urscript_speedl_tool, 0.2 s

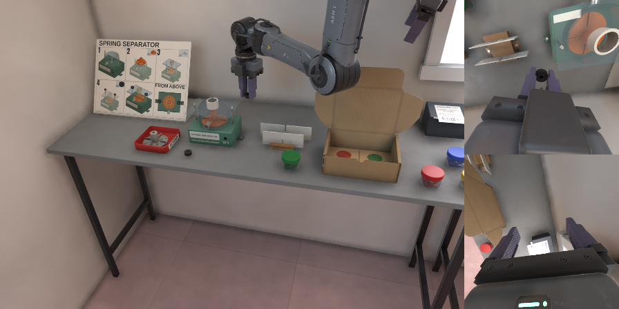R 512 362 1120, -22 94 26, 34 -17 92, 94. L 15 539 1125, 0 100 0, -78 0 62, 24. Base. Camera 697, -4 57 82, 100 7 0

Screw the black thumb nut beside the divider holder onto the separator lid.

speedl(in_tool([0.000, 0.000, 0.000, 0.00, 0.00, 0.00]), a=5) # right
rq_move(0) # right
speedl(in_tool([0.061, 0.038, 0.001, 0.01, 0.00, -1.98]), a=5) # left
rq_move(217) # left
set_base([0.000, 0.000, 0.00])
